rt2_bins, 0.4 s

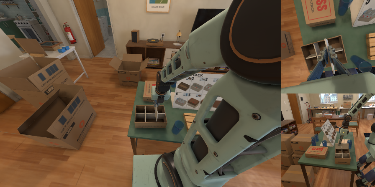R 397 14 149, 24 -1 -97, -4 -100 0, 4. Base. Camera 1 133 667, 70 -2 -72, -3 -100 0

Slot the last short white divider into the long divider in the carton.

0 128 128 101 128 128 128 255 128 128 128
